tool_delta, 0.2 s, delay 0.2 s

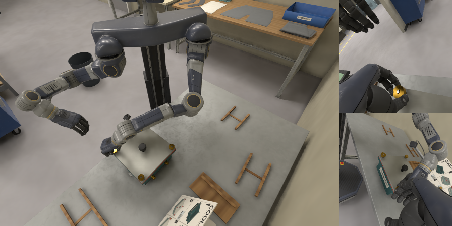R -468 676 495, -1 100 0, 100 1 -4, 40, tips 15 19 124, 21 74 126, 4 74 125, -13 75 122, -28 76 109. L -322 793 430, -1 100 -2, 100 1 -4, 15, tips 28 -33 123, 23 -68 126, 4 -57 123, -11 -43 56, -22 -41 51. Base. Camera 916, -4 76 65, 100 5 0

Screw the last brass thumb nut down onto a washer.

R503500499500500500501t500500500i500499500m500500500r500500500l500500500 L504499499500502504487t489491497i499511497m502500499r500500500l500500500 B500500500
